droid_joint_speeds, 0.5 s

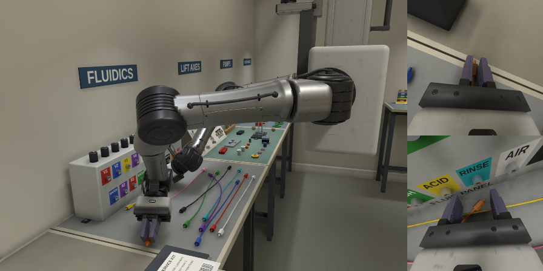R joints 83 5 -126 81 27 -70 -58, 625 -19 32, 80 -16 -57, -19 -98 0, 56. L joints 90 33 -136 95 76 -98 -7, 453 366 38, -21 79 -58, 97 26 0, 13. Torso joints 398. Base. Camera 52 976 494, 35 -90 -25, -93 -36 -2

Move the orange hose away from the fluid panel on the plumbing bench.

[-0.01, 0.02, -0.01, 0.03, -0.02, 0.00, 0.02, 0.40, 0.00, 0.00, 0.00, 0.00, 0.00, 0.00, 0.00, 1.00, 0.000, 0.000, 0.000, 0.000]
